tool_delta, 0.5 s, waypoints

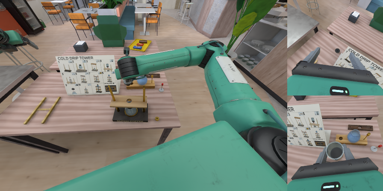R -101 359 458, -20 69 69, 96 -1 29, 50. L -649 235 523, -35 69 64, 88 0 48, 101. Base. Camera 1358, 0 77 64, 100 0 0

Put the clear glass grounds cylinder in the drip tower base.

R432481420487500511490 L500500500
